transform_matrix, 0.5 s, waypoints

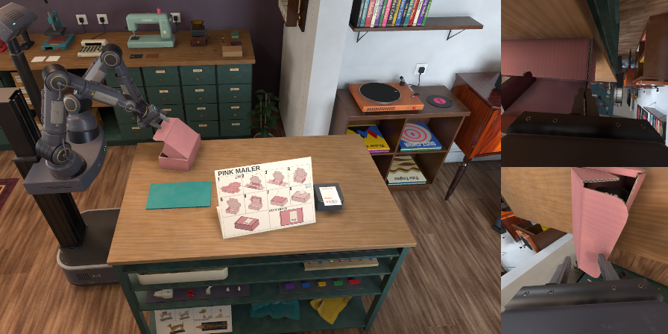R 516 28 208, 60 32 -74, -78 4 -62, 52. L 549 136 102, 82 -40 -40, 44 90 0, 2. Base. Camera 807 -1535 1249, 8 75 -66, 100 -10 1
right matrix: 0.167 -0.785 0.597 0.516 -0.948 0.038 0.316 0.028 -0.270 -0.619 -0.738 0.208; gripper: 0.052
left matrix: -0.357 0.443 0.822 0.549 0.180 0.897 -0.405 0.136 -0.917 0.003 -0.400 0.102; gripper: 0.002
base: 0.000 0.000 0.000

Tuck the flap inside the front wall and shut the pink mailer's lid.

right matrix: 0.167 -0.786 0.595 0.515 -0.949 0.036 0.313 0.028 -0.268 -0.617 -0.740 0.207
left matrix: -0.400 0.655 0.641 0.582 0.348 0.756 -0.555 0.125 -0.848 0.001 -0.530 0.086; gripper: 0.000
base: 0.000 0.001 0.000
